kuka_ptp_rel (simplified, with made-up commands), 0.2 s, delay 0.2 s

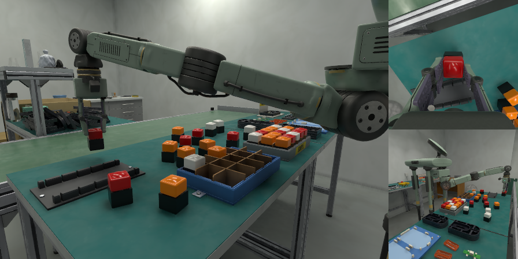R joints -46 105 90 33 -98 -103 28, 828 335 105, 0 0 -100, -27 -96 0, 38. Torso joints 554. Base. Camera 158 624 241, 65 -73 -21, -74 -67 0

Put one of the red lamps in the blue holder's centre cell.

PTP_REL {A1 -0.13, A2 -0.04, A3 0.16, A4 0.27, A5 -0.17, A6 0.16, A7 -0.13}
GRIP(0.0)
SET_torso({t1 15.1})
